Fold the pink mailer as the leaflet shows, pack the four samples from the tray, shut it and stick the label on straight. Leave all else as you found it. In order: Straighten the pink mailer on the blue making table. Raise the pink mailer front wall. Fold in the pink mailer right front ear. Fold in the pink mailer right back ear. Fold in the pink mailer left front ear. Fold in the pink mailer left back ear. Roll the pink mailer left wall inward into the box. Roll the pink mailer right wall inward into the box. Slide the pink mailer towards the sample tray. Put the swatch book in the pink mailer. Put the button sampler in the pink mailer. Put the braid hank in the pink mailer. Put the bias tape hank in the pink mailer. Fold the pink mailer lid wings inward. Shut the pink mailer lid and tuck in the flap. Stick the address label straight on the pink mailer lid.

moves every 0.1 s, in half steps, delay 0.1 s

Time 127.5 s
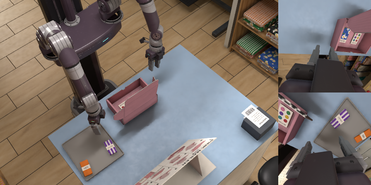C555 R427867455505600498496498400094e400754493 L494861537489597480424479438034e478743571

R525510440499448504500
R525510440499448504500
R524510442501448506500
R521510445499452504500
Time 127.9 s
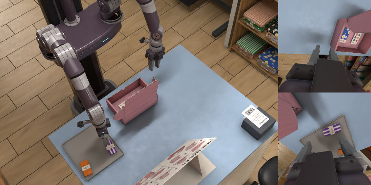C555 R433870441502600500536500407094e403765486 L494861537489597480424479438034e477743571

R512506466499470502500
R503502490
hold
hold
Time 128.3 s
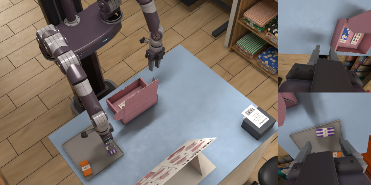C555 R435871435500600501552501415094e405773483 L494861537489597480424479438034e477743571

hold
hold
R500500500
R502498501
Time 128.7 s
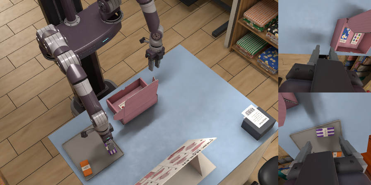C555 R435871435500600500552500415094e405773483 L494861537489597480424479438034e477743571

hold
hold
hold
R502532501500504500500
R503564503500506500500
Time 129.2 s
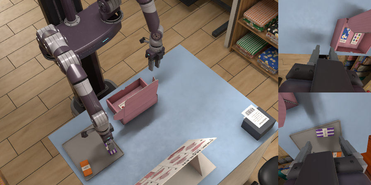C555 R435871435500600500552500415094e405773483 L494861537489597480424479438034e477743571

R506570502499506502500
R506560502499506502500
R502546504498504499500
R499532504
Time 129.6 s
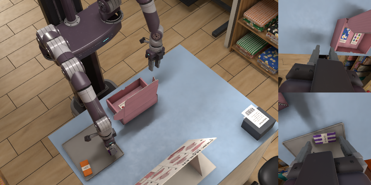C555 R437885435499600500548501412094e408784481 L494861537489597480424479438034e477743571

R499516502
hold
hold
R499498502500500500460
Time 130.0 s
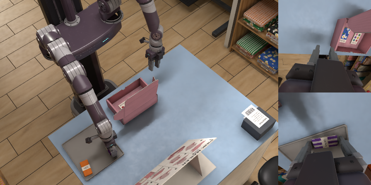C555 R437889435500600500547500412094e408788480 L494861537489597480424479438034e477743571

R499498502500500500460
R499498502500500500460
R499498502500500500490
R499494502500500500490
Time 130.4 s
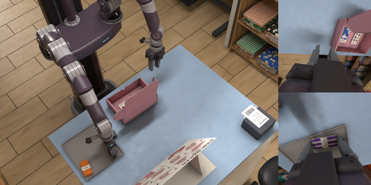C555 R437889435500600500547500412081e408788480 L494861537489597480424479438034e477743571

R499480502500500500490
R499466502
R497460503
R499460502
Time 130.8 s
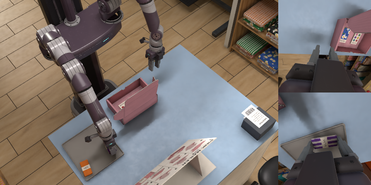C555 R437885435500600500547500412081e407785481 L494861537489597480424479438034e477743571

R499474502
hold
hold
hold
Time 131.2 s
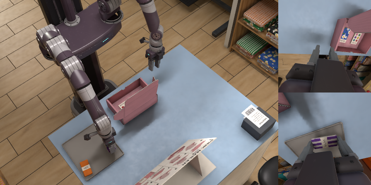C555 R437881435500600500547500412081e407781481 L494861537489597480424479438034e477743571

R496466512498508499500
R490436525498518499500
R481444546500534500500
R472468560500548500500
